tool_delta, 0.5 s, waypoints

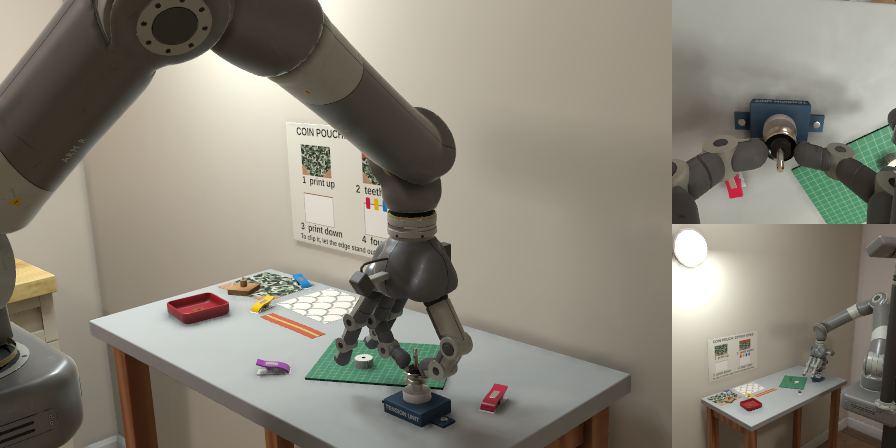R 75 417 950, -2 100 2, -66 -3 75, 21, tips 0 -26 158, 30 100 174, 0 19 160, -30 106 171. Base. Camera 476, -1 23 97, 100 6 0

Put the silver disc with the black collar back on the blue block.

R500500505500500500485t500503499i500500499m500496498r500505497 B501500500
